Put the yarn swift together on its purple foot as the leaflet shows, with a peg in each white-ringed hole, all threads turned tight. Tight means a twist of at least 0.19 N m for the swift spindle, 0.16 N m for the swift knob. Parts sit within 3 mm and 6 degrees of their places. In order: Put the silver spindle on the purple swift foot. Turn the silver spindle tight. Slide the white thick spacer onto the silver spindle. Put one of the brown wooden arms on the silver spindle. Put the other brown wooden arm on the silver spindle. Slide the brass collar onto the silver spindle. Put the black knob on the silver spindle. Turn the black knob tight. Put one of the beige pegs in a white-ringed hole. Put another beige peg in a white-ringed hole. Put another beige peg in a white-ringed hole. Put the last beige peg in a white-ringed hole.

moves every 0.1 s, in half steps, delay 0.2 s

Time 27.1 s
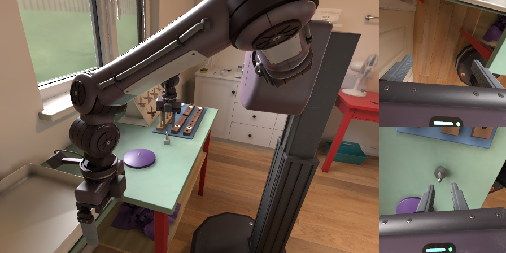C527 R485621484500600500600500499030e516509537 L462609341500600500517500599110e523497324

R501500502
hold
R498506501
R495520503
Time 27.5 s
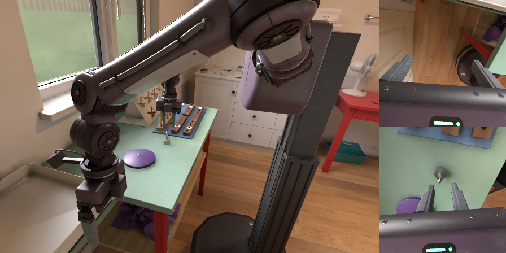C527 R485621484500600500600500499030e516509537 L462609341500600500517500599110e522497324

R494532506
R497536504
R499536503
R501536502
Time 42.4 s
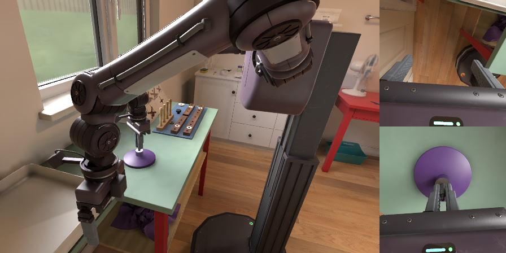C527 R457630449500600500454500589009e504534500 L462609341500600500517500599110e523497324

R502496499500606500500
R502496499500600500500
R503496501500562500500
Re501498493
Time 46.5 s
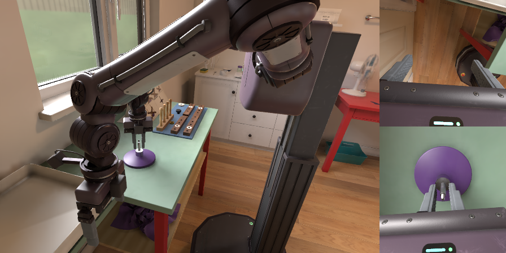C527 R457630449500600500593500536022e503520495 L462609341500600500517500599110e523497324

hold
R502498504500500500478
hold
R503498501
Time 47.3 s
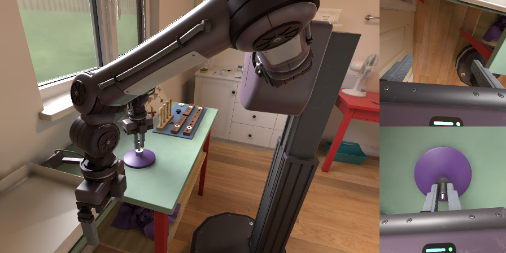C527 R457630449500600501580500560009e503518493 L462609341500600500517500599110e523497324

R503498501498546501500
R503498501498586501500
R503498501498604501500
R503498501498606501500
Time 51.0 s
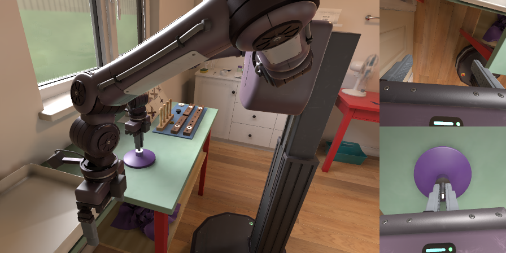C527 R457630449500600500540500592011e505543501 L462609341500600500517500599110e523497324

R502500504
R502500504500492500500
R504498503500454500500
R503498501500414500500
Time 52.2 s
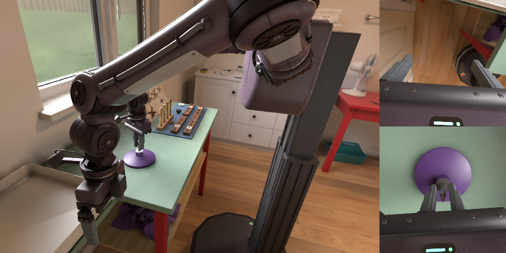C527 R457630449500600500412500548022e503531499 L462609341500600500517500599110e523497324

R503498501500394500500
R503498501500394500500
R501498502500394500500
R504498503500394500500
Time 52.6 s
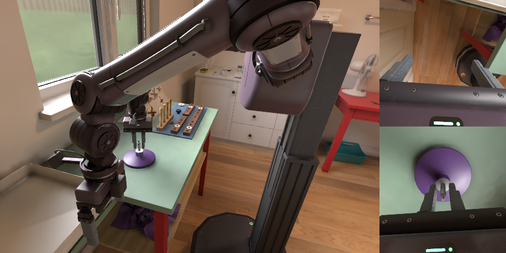C527 R457630449500600500402500478022e503526497 L462609341500600500517500599110e523497324

R504498503498394501500e498488492
R504498503498394501500e499502498
R502498504500394500500e499506494
R502500504501394502500e499504494
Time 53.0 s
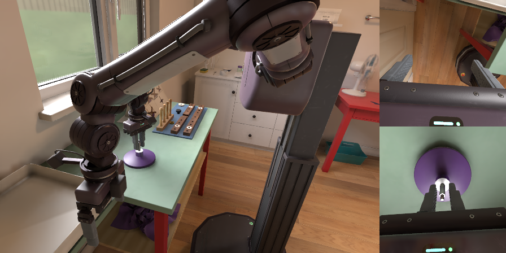C527 R457630449500600500459500409022e502521496 L462609341500600500517500599110e522497324

R503498501500394500500e501506493
R503496501500394500500e499502494
R503498501500394500500e499506494
R503498501500396500500e499506494
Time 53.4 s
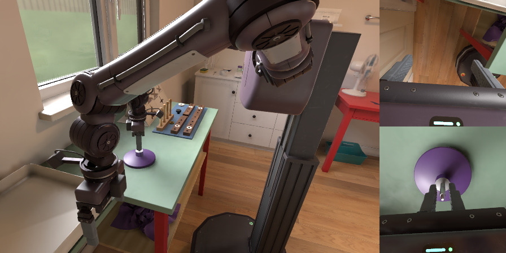C527 R457630449500600500539500408022e502521495 L462609341500600500517500599110e523497324

R504500503500394500500e500508496
R504498503500394500500e499502494
R503498501500394500500e498502492
R503498501500394500500e500500491
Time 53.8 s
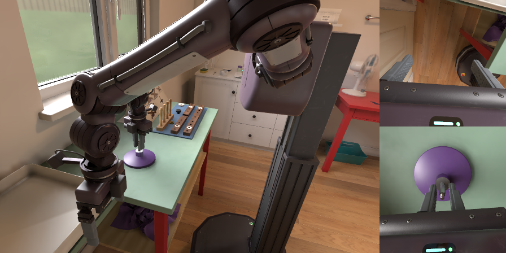C527 R457630449500600500594500466022e502521495 L462609341500600500517500599110e523497324

R503500501500394500500e500502491
R504498503500402500500
R504498503500440500500
R501498502500480500500
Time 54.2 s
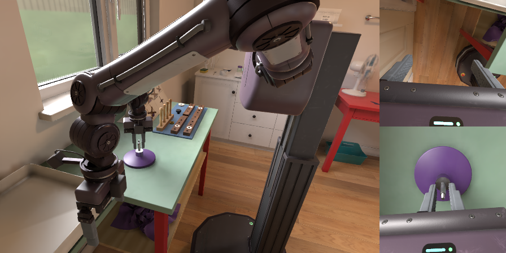C527 R457630449500600500593500536022e502521495 L462609341500600500517500599110e523497324

hold
R504498503500500500478
hold
hold
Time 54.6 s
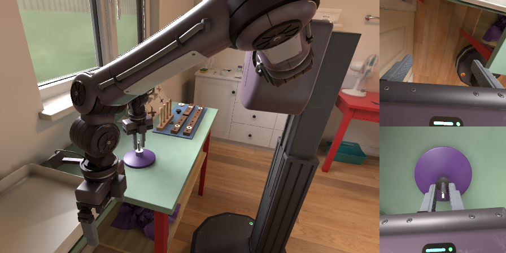C527 R457630449500600500580500560022e503519494 L462609341500600500517500599110e522497324

hold
hold
hold
R501498502498508501500
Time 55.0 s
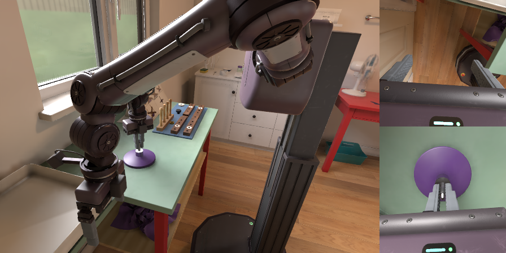C527 R457630449500600501580500560009e503519494 L462609341500600500517500599110e522497324

R501498502498546501500
R501498502500586500500
R503498501500602500500
R503498501498606501500
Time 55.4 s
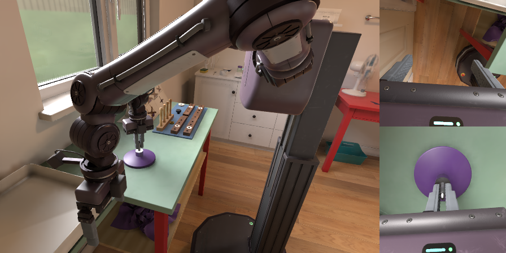C527 R457630449500600500593500538009e502522496 L462609341500600500517500599110e522497324

R503498501498606501500
R503498501498606501500
R503498501498606501500
R503498501498606501500
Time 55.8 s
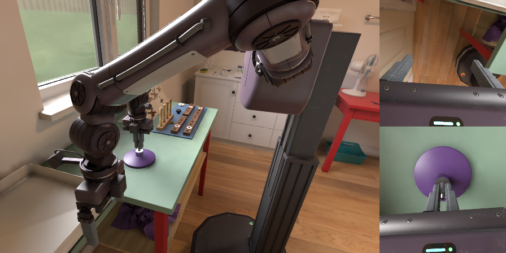C527 R457630449500600500591500458009e503529499 L462609341500600500517500599110e523497324

R503498501498606501500
R503498501500606500500e502516495
R504498500500606500500e501506493
R504498500500606500500e501502493
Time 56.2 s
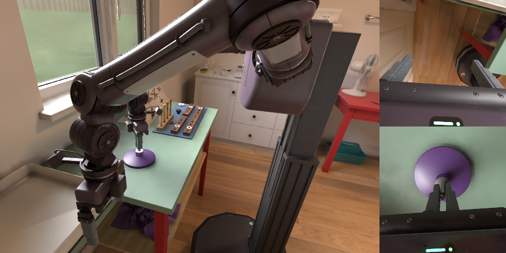C527 R457630449500600500541500409009e503534500 L462609341500600500517500599110e523497324

R504498500500606500500e500500491
R504498500500606500500e500498491
R504498500500606500500e500502491
R504498500500604500500e501504493
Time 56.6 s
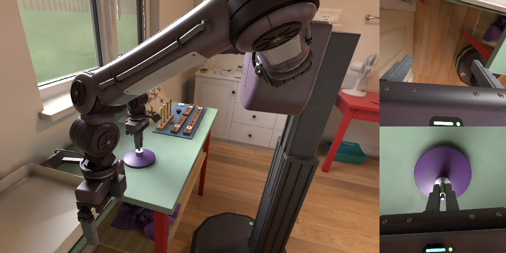C527 R457630449500600500461500408009e503534500 L462609341500600500517500599110e523497324

R504498500500606500500e501500493
R504498498500606500500e503502494
R504498498500606500500e499504489
R502498499500606500500e499498489
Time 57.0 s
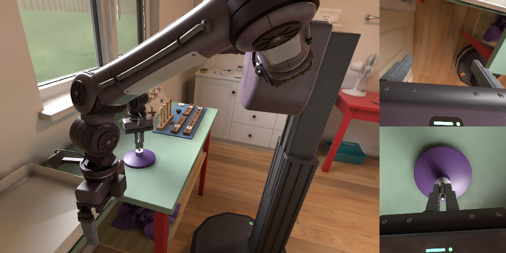C527 R457630449500600500406500466009e503534500 L462609341500600500517500599110e523497324

R502498499500606500500e499502489
R502498499500606500500e503504494
R502498499500606500500e499500489
R502498499500606500500
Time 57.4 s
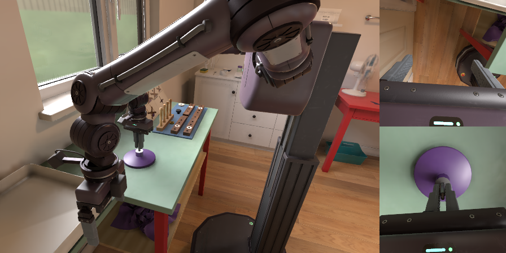C527 R457630449500600500411500546009e503534500 L462609341500600500517500599110e523497324

R502496499500606500500e504520495
R502496499500606500500
R502496499500606500500
R502496499498598501500
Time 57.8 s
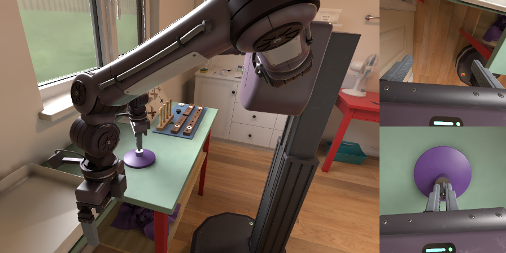C527 R457630449500600500483500599009e504538501 L462609341500600500517500599110e523497324

R500496500498562501500
hold
hold
hold
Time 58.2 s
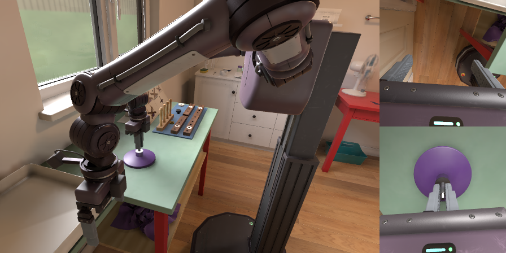C527 R457630449500600500540500592009e505541501 L462609341500600500517500599110e523497324

R501496502501500502537
hold
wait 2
R503498501500498500500
Re498494492
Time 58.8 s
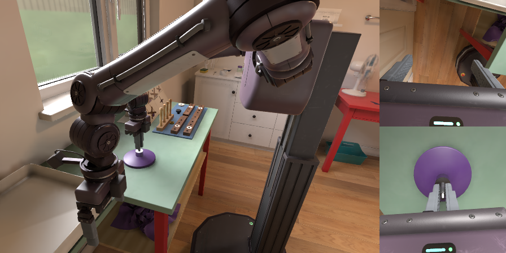C527 R457630449500600500541500591016e505541501 L462609341500600500517500599110e523497324

hold
hold
R504500503500498500500
R504518503500484500500
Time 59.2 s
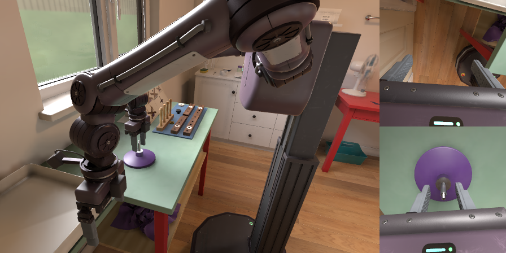C527 R457630449500600500540500592046e505540501 L462609341500600500517500599110e523497324

R503534501500470500500
R503536501500466500500
R504528503498460501500
R504514503498436501500
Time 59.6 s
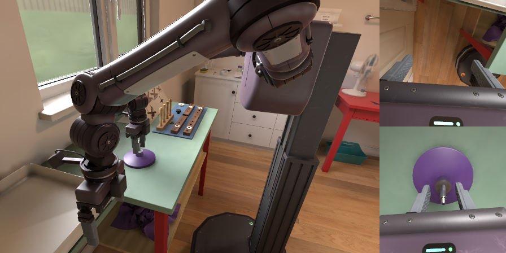C527 R457635449500600500525500597046e505542499 L462609341500600500517500599110e523497324

R504502503500410500500
R501498502501398502500e493472483
R503498501500396500500
R503498501500398500500
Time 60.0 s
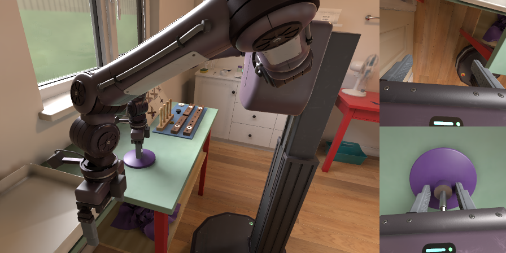C527 R457638449500600500480500598046e505541498 L462609341500600500517500599110e523497324

R504498503500398500500
R502498504500396500500
R504498503500398500500e497472481
R503496501500398500500
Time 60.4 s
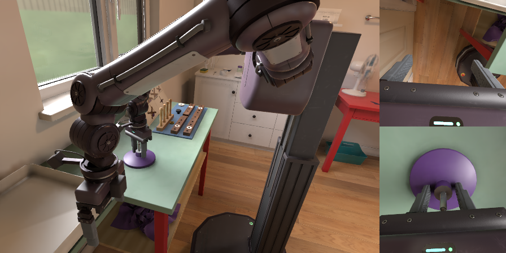C527 R457638449500600500411500545046e503534496 L462609341500600500517500599110e523497324

R503496501500398500500e501482486
R503498501498398501500e499498494
R502500504500404500500e502506495
R502500504500442500500
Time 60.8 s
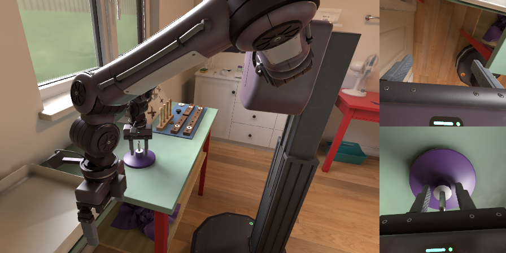C527 R457638449500600500403500477046e503529494 L462609341500600500517500599110e523497324

R504498503500482500500
hold
R503498501501500502460
R503498501499500503460
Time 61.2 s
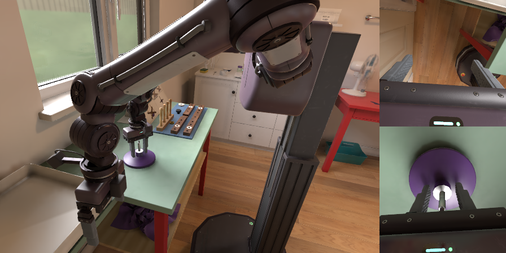C527 R457638449500600500423500436046e503529494 L462609341500600500517500599110e523497324

R504498503498500501460
hold
R503498501500500500465
hold
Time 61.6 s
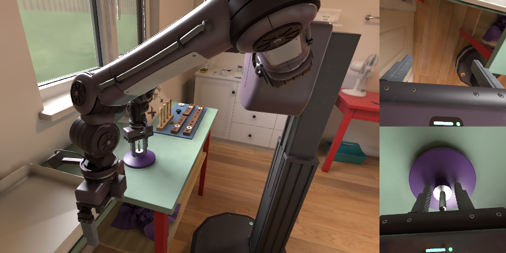C527 R457638449500600500423500436035e503529495 L462609341500600500517500599110e523497324

R503498501500508500500
R503498501500544500500
R503498501500580500500
R503498501500596500500
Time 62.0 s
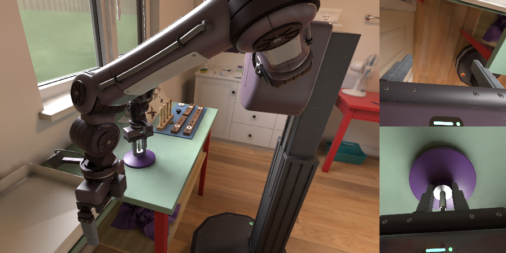C527 R457638449500600500419500441031e503530495 L462609341500600500517500599110e523497324

R503498501500600500500
R503498501500600500500
R503498501498600501500e504522500
R503498501498600501500
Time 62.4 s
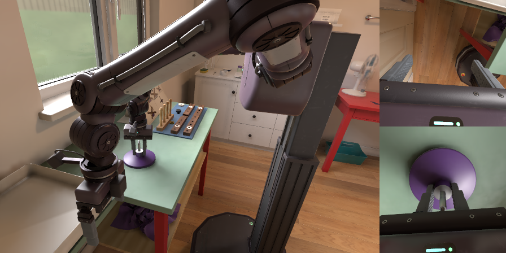C527 R457638449500600501400500501031e503535497 L462609341500600500517500599110e523497324

R503498501498600501500
R503498501498600501500
R503498501498598501500
R503498501500598500500
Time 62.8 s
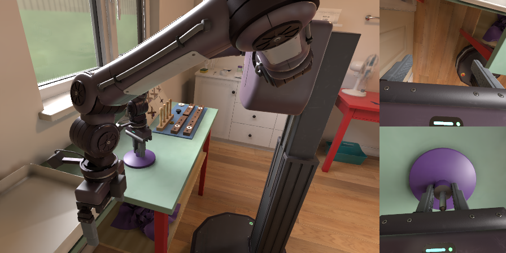C527 R457638449500600500430500571031e505541498 L462609341500600500517500599110e523497324

R503498501500594500500
R504498500498558501500e500504496
R504498500498520501500
hold
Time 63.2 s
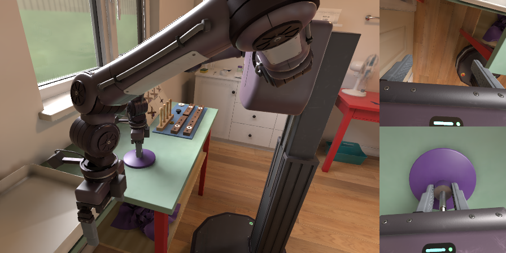C527 R457638449500600500501500600031e506545499 L462609341500600500517500599110e523497324

R503498501500502500500
hold
R503498501500502500516
hold
hold
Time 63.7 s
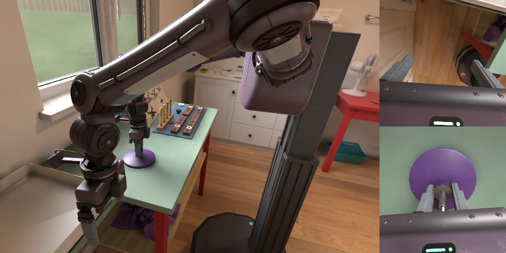C527 R457638449500600500504500600031e506545499 L462609341500600500517500599110e523497324

hold
R504498503
hold
hold
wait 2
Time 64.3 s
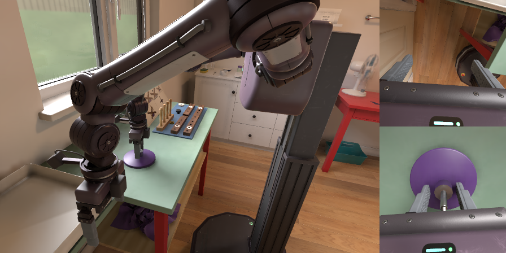C527 R457638449500600500505500600047e506545499 L462609341500600500517500599110e523497324

R504498503
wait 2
R502480504
R502458504
R503436505
R507422508500498500500e488444516
R508414518500496500500e485418522
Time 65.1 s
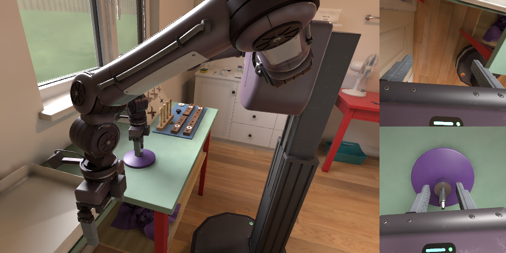C527 R457632449500600500505500600047e505542502 L462609341500600500517500599110e523497324

R510416531500492500500e492412532
R517428552500488500500e502416549
R522442573499484498500e513420561
R526462588499480498500e522430565
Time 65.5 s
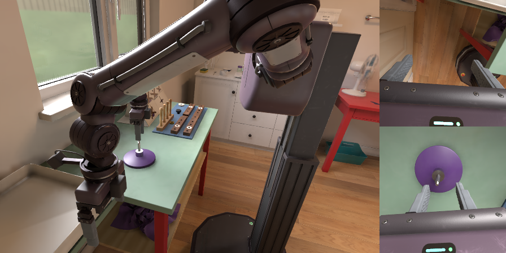C527 R458614454499600500500500600047e504523511 L462609341500600500517500599110e523497324

R525478596500476500503e529454569
R527488599500476500500e534472570
R528494601499476498500
R528496601501474497500
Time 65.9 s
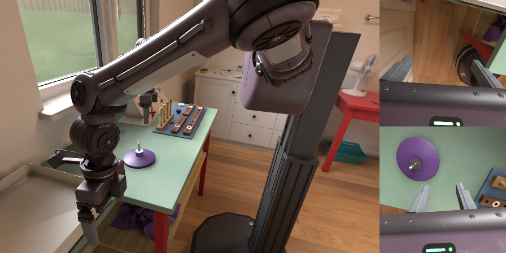C527 R463606474499600500484500599047e511511529 L462609341500600500517500599110e523497324

R528496601502474499500
R528496601500476500500
R526498602500476500500e551490556
R526498602500476500500e553490551
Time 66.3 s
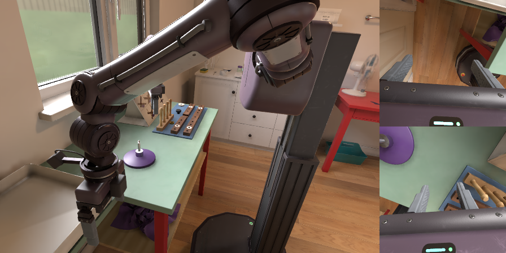C527 R469606496500600500465500594050e522509545 L462609341500600500517500599110e523497324

R528498601500476500500e552494544
R528498601500476500500e552498540
R528498601502476499503e553500537
R528500601503476501500e550502532
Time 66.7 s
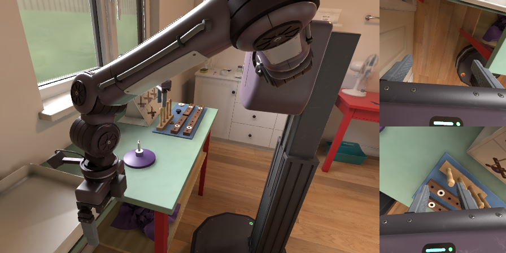C527 R474605519500600499448500585050e535507556 L462609341500600500517500599110e523497324

R528500601500476500500e547502527
R526500602500474500500e545502523
R525502600500474500500e541512521
R527504599502476499500
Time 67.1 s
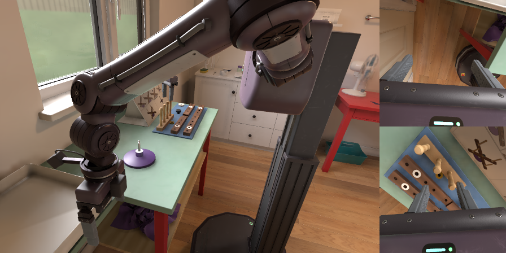C527 R479605539500600500435500576053e545507562 L462609341500600500517500599110e522497324

R528506601503476501500e534520516
R527506599501476502500e530518513
R529510598500476500500e518516508
R527512599502474499500e510522506
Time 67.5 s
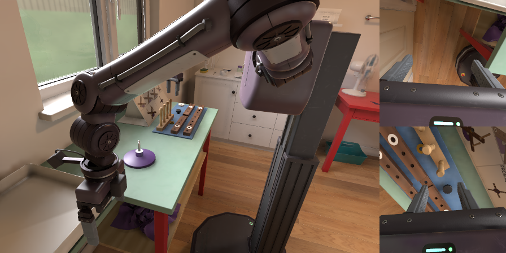C527 R486607564500600500420500560053e556512567 L462609341500600500517500599110e523497324

R526516597502476499500
R525522596500476500500
R524526594501476502500
R524532585503478501500e480528497
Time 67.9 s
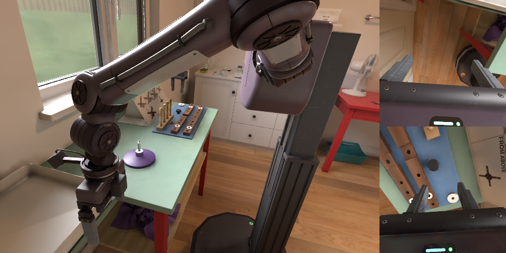C527 R491610587500600499410501544053e558516568 L462609341500600500517500599110e522497324

R524538576503480501503e474534494
R519548560500486500500e463538491
R511554542501490502500
R507548521503494501500
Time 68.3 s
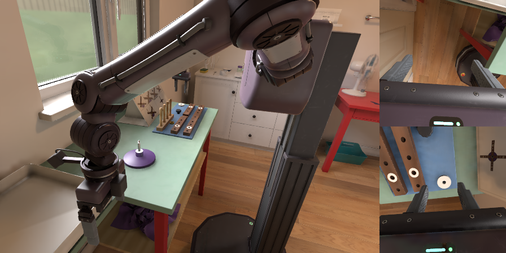C527 R496619605500600500404500529053e553522567 L462609341500600500517500599110e522497324

R503534505
R502518499
hold
hold
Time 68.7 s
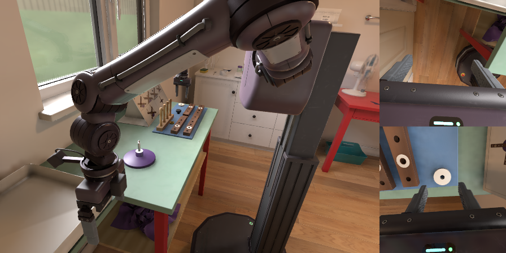C527 R497628610500600500403500525056e550527566 L462609341500600500517500599110e523497324

hold
hold
R500498496
hold
hold
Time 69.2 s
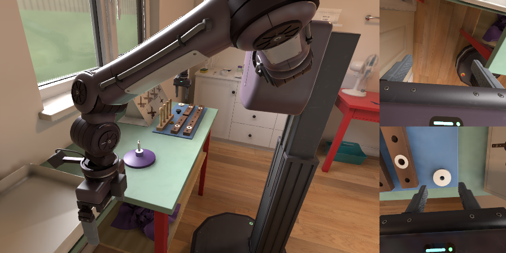C527 R497629610500600500403500525056e550527566 L462609341500600500517500599110e523497324

R503498496
hold
hold
R504516498
R505536497
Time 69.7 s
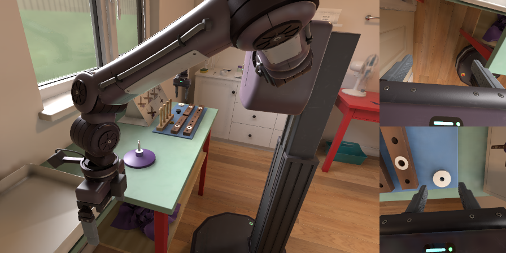C527 R497629609500600500403500525056e550527566 L462609341500600500517500599110e523497324

R504544498
R502544499
R504538498
R504530498
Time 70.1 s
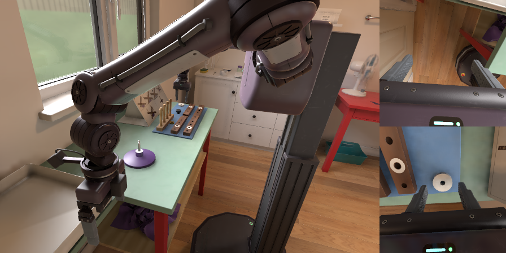C527 R497637609500600500403500525056e546532564 L462609341500600500517500599110e523497324

R504516498
hold
hold
R501496497500500500460
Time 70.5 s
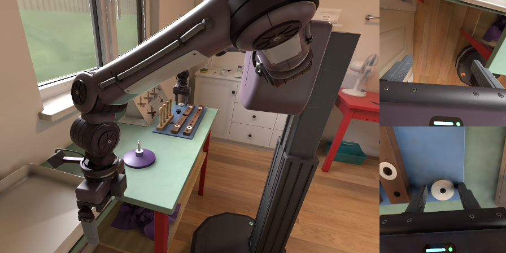C527 R497643609500600500403500525056e545535563 L462609341500600500517500599110e523497324

R501498497500500500460
R502498499500500500460
hold
hold
